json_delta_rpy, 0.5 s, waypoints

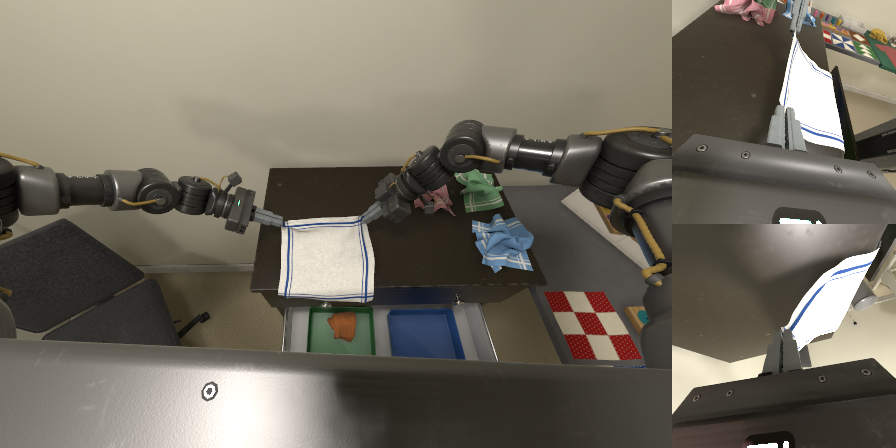R 512 -65 486, -8 58 -81, -100 -6 5, 2. L 496 176 478, 2 -87 -49, -100 -6 6, 2. Base. Camera 120 3 1053, 54 2 -84, 4 -100 0

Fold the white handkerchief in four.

{"right": {"position": {"x": 79.9, "y": 3.3, "z": -40.0}, "rotation": {"roll": -0.2, "pitch": -0.8, "yaw": -0.2}, "grip": 0.00}, "left": {"position": {"x": 79.9, "y": 3.3, "z": -40.0}, "rotation": {"roll": 2.3, "pitch": -5.6, "yaw": 0.3}, "grip": 0.00}, "base": {"forward": -0.2, "left": 0.0, "turn_left": 0.0}}
